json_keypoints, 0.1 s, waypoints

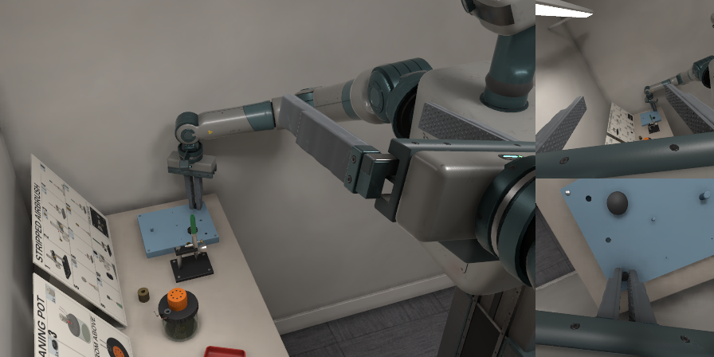R 406 -710 33, 0 0 -100, 85 -53 0, 11. L 419 239 842, 7 -98 -16, -97 -3 -24, 128. Base. Camera 629 604 1078, -26 -77 -59, -95 32 0
{"right": {"points": [405.9, -710.3, 152.7, 392.9, -701.8, 32.8, 418.9, -718.1, 32.7]}, "left": {"points": [409.9, 357.0, 861.2, 346.8, 236.5, 824.3, 490.5, 241.3, 859.4]}, "base": [0.0, 0.0, 0.000]}

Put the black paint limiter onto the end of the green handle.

{"right": {"points": [406.1, -706.9, 185.7, 394.9, -699.7, 65.7, 417.7, -714.0, 65.7]}, "left": {"points": [409.8, 356.8, 861.2, 346.7, 236.3, 824.2, 490.4, 241.2, 859.5]}, "base": [0.3, -0.1, 0.001]}
